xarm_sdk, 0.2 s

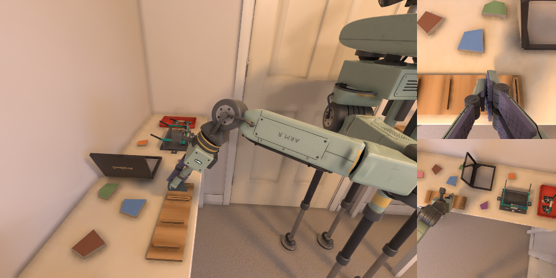R 803 126 80, 54 -9 -84, -16 -99 0, 1. Base. Camera 772 536 440, -12 -87 -48, -99 12 3
arm.set_servo_cartesian([802.9, 126.2, 80.2, -180.0, -33.2, -9.3])
arm.set_gripper_position(5)
base.move(0.0, 0.0, 0.0)

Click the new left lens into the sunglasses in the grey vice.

arm.set_servo_cartesian([802.9, 126.4, 93.5, -180.0, -33.2, -9.3])
arm.set_gripper_position(0)
base.move(0.1, 0.2, 0.0)
